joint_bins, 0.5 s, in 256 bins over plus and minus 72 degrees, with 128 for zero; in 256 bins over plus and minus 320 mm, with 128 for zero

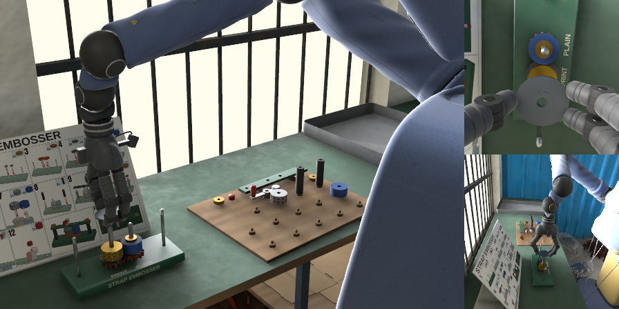R joints 119 -5 -111 88 -68 29 8, 706 246 983, 0 0 -100, -100 9 1, 48, tips 0 -37 177, 15 34 178, -15 34 178. Torso joints 591. Camera -290 751 1581, 70 -60 -40, -65 -76 0

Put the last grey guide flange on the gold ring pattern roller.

126 128 127 128 129 126 129 56 128 128 128 128 128 128 128 128 128 128
